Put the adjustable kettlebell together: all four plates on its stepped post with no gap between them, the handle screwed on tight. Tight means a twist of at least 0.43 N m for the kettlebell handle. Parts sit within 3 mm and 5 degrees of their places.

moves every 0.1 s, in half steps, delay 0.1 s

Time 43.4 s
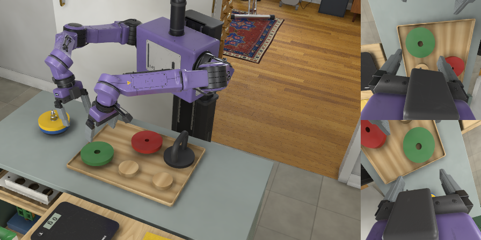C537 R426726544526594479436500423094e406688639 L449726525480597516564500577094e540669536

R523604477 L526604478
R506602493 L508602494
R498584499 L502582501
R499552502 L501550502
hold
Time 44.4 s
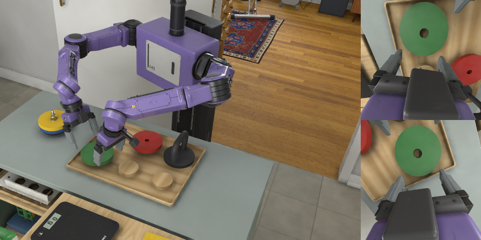C537 R431747540528593477436500423094e408698636 L454747521483597515564500577094e544678532

R500514500 L501512498
R500526500 L501526498
R500536500e501524498 L501536498e497510497
R501534498500498500500 L498534499e497516495
R503526497 L495526503
R508516494 L493516504
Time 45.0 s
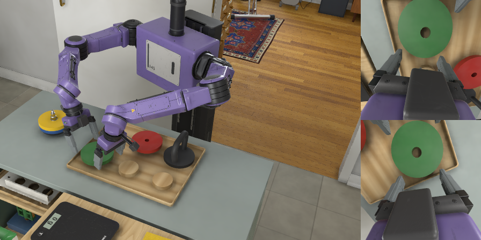C537 R431752539528593477437500423094e408701636 L454751521483597515564500577094e543679532

L495508505
hold
hold
R500500500500500500482 L499500502500500500482
hold
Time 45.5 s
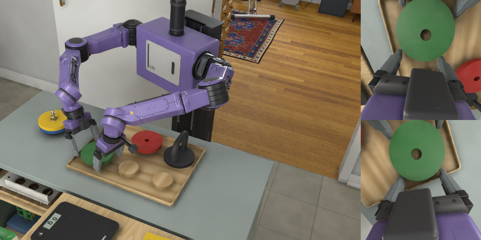C537 R432754539528593477437500422094e408702635 L453754521483597515564500577094e542681531

hold
hold
L494498507499500502500
R510500494 L492498508
R513500491 L489498512
